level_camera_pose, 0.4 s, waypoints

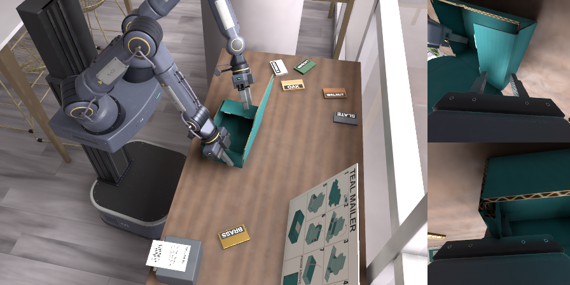R 9 1089 763, 48 85 -19, 37 0 93, 9. L 79 1027 974, 18 75 -64, 28 58 76, 52. Base. Camera 1112, -4 79 61, 100 5 0
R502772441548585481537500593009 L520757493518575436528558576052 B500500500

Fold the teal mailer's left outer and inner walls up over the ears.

R502775441551584480537500593000 L520761491533585458533531589043
